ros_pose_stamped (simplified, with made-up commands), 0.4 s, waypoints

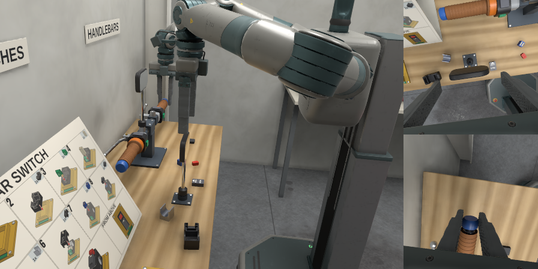R 667 -144 115, 0 0 -100, -100 -1 0, 30. L 497 393 244, 0 0 -100, 1 -100 0, 119. Base. Camera 387 1213 553, 8 -92 -39, -99 -11 6
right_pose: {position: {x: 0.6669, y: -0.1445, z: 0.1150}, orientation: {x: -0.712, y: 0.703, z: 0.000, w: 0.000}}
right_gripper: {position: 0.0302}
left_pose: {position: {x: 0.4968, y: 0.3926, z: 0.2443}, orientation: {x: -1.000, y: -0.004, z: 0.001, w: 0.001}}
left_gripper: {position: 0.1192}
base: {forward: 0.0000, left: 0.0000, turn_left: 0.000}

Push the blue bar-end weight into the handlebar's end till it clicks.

right_pose: {position: {x: 0.6664, y: -0.1232, z: 0.1151}, orientation: {x: -0.712, y: 0.702, z: 0.000, w: 0.001}}
right_gripper: {position: 0.0000}
left_pose: {position: {x: 0.4967, y: 0.3919, z: 0.2446}, orientation: {x: -1.000, y: -0.004, z: 0.001, w: 0.001}}
base: {forward: 0.0000, left: -0.0002, turn_left: -0.001}
